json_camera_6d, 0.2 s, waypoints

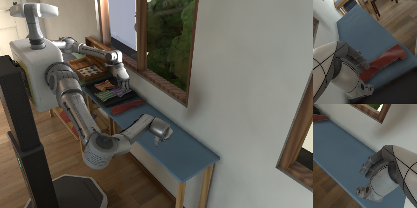R 14 199 1486, -24 71 66, 56 -45 70, 30, tips 15 27 134, 26 74 136, 7 74 135, -11 43 71. L -240 -107 1968, -8 79 61, -61 -52 60, 38, tips 14 -24 135, 26 -78 136, 7 -78 135, -11 -43 71. Base. Camera 1137, 3 -83 -56
{"right": {"position": [0.014, 0.199, 1.486], "rotation": [-0.795, -0.534, 0.288, 0.557, -0.453, 0.696], "gripper": 0.030, "thumb": [0.015, 0.027, 0.134], "index": [0.026, 0.074, 0.136], "middle": [0.007, 0.074, 0.135], "ring": [-0.011, 0.043, 0.071]}, "left": {"position": [-0.240, -0.107, 1.968], "rotation": [-0.785, 0.329, -0.524, -0.614, -0.518, 0.595], "gripper": 0.038, "thumb": [0.014, -0.024, 0.135], "index": [0.026, -0.078, 0.136], "middle": [0.007, -0.078, 0.135], "ring": [-0.011, -0.043, 0.071]}, "base": [0.000, 0.000, 0.000]}

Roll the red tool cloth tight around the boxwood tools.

{"right": {"position": [0.015, 0.199, 1.486], "rotation": [-0.795, -0.535, 0.287, 0.557, -0.453, 0.696], "gripper": 0.030, "thumb": [0.015, 0.027, 0.134], "index": [0.026, 0.074, 0.136], "middle": [0.006, 0.074, 0.136], "ring": [-0.011, 0.043, 0.071]}, "left": {"position": [-0.227, -0.091, 1.956], "rotation": [-0.785, 0.329, -0.524, -0.616, -0.497, 0.611], "gripper": 0.057, "thumb": [0.012, -0.013, 0.135], "index": [0.026, -0.089, 0.136], "middle": [0.007, -0.089, 0.135], "ring": [-0.011, -0.044, 0.071]}, "base": [0.000, 0.000, 0.000]}
